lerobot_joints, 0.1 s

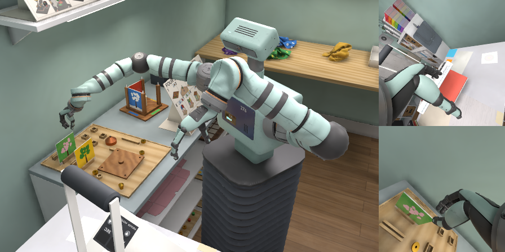R joints 84 72 -96 64 -129 73 -119, 584 -544 169, -1 0 -100, 49 -87 -1, 16, tips 13 26 104, 20 54 105, 6 54 105. L joints 114 80 -65 97 131 -113 82, 471 260 511, 0 0 -100, -100 0 0, 81, tips 13 10 103, 18 -89 104, 3 -90 105. Torso joints 307. Base. Camera 863 839 1036, -46 -69 -55, -83 55 0
{"right_j1.pos": 84.0, "right_j2.pos": 72.4, "right_j3.pos": -96.5, "right_j4.pos": 64.0, "right_j5.pos": -129.3, "right_j6.pos": 72.7, "right_j7.pos": -119.5, "right_grip.pos": 19, "right_thumb_x.pos": 12.6, "right_thumb_y.pos": 25.6, "right_thumb_z.pos": 103.8, "right_index_x.pos": 20.0, "right_index_y.pos": 53.6, "right_index_z.pos": 105.1, "right_middle_x.pos": 5.6, "right_middle_y.pos": 54.0, "right_middle_z.pos": 104.8, "left_j1.pos": 114.1, "left_j2.pos": 79.7, "left_j3.pos": -65.0, "left_j4.pos": 96.8, "left_j5.pos": 131.0, "left_j6.pos": -113.4, "left_j7.pos": 81.8, "left_grip.pos": 100, "left_thumb_x.pos": 12.7, "left_thumb_y.pos": 10.3, "left_thumb_z.pos": 103.3, "left_index_x.pos": 17.8, "left_index_y.pos": -89.0, "left_index_z.pos": 104.3, "left_middle_x.pos": 3.4, "left_middle_y.pos": -89.5, "left_middle_z.pos": 105.2, "t1.pos": 307.3, "forward.pos": 0.0, "left.pos": 0.0, "turn_left.pos": 0.0}

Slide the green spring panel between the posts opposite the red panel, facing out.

{"right_j1.pos": 83.4, "right_j2.pos": 65.7, "right_j3.pos": -95.5, "right_j4.pos": 54.7, "right_j5.pos": -127.3, "right_j6.pos": 71.3, "right_j7.pos": -122.4, "right_grip.pos": 20, "right_thumb_x.pos": 12.7, "right_thumb_y.pos": 25.4, "right_thumb_z.pos": 103.9, "right_index_x.pos": 20.0, "right_index_y.pos": 53.6, "right_index_z.pos": 105.1, "right_middle_x.pos": 5.6, "right_middle_y.pos": 54.0, "right_middle_z.pos": 104.8, "left_j1.pos": 114.2, "left_j2.pos": 79.8, "left_j3.pos": -65.0, "left_j4.pos": 97.0, "left_j5.pos": 131.2, "left_j6.pos": -113.5, "left_j7.pos": 81.9, "left_grip.pos": 100, "left_thumb_x.pos": 12.7, "left_thumb_y.pos": 10.3, "left_thumb_z.pos": 103.3, "left_index_x.pos": 17.8, "left_index_y.pos": -89.0, "left_index_z.pos": 104.3, "left_middle_x.pos": 3.4, "left_middle_y.pos": -89.5, "left_middle_z.pos": 105.2, "t1.pos": 307.3, "forward.pos": 0.0, "left.pos": 0.0, "turn_left.pos": 0.0}
